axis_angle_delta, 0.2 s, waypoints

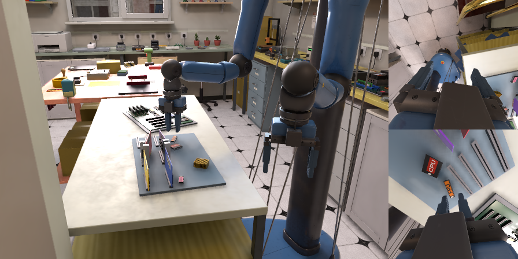R 463 -158 53, 0 0 -100, 77 -64 0, 26. L 354 365 114, 1 1 -100, 81 -59 1, 94. Base. Camera 827 879 477, -37 -85 -37, -92 40 0

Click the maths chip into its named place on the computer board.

right position: 0.3 1.2 -0.6; rotation: 0.01 0.01 1.00 4.8
left position: 0.0 0.0 0.0
base: 0.0 0.0 0.0
